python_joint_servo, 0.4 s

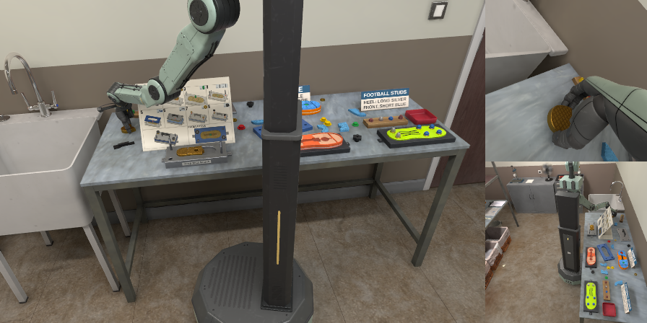R joints 30 38 43 -28 -54 39, 662 -418 21, -10 -6 -99, 50 -87 0, 59, tips 20 15 149, 31 90 150, 8 97 150, -13 49 71. Torso joints 744. Base. Camera -143 1004 825, 13 -81 -57, -99 -13 -4
arm.servo_j([0.528, 0.663, 0.749, -0.491, -0.935, 0.681])
arm.gripper.move(0.059)
arm.move_thumb(0.020, 0.015, 0.149)
arm.move_index(0.031, 0.090, 0.150)
arm.move_middle(0.008, 0.097, 0.150)
arm.move_ring(-0.013, 0.049, 0.071)
torso.move(0.744)
base.move(0.000, 0.000, 0.000)

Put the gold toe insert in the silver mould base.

arm.servo_j([0.521, 0.587, 0.972, -0.427, -1.047, 0.556])
arm.gripper.move(0.045)
arm.move_thumb(0.021, 0.046, 0.143)
arm.move_index(0.029, 0.073, 0.146)
arm.move_middle(0.008, 0.081, 0.146)
arm.move_ring(-0.013, 0.051, 0.068)
